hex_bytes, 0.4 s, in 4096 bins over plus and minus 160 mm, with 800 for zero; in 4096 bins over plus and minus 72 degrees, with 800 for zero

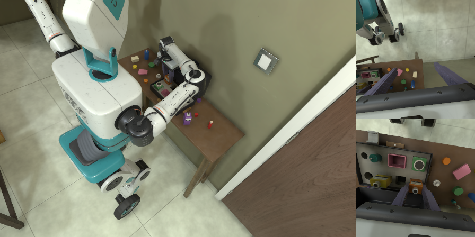R 69 909 942, 13 99 12, -66 0 75, 43. L -272 718 1059, 0 100 0, -70 0 71, 128. Base. Camera 980, 11 81 58, 99 -14 0

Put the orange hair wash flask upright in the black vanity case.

80A801815800800800BE2800800800800800800000800800800
